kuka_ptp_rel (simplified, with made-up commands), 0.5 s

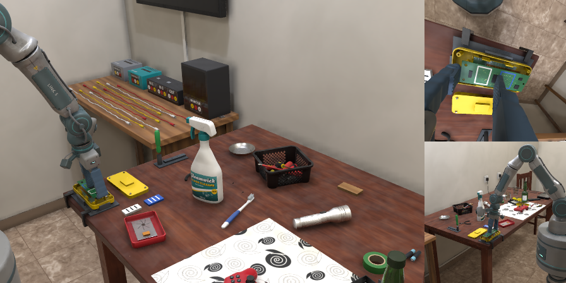R joints 30 30 122 23 19 -3, 471 -216 56, 20 3 -98, 72 67 17, 64. Torso joints 108. Base. Camera -763 -755 780, 90 11 -42, 9 -99 -5

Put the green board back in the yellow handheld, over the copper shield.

PTP_REL {A1 -0.08, A2 1.19, A3 -0.55, A4 -0.30, A5 -0.14, A6 0.34}
GRIP(59.7)
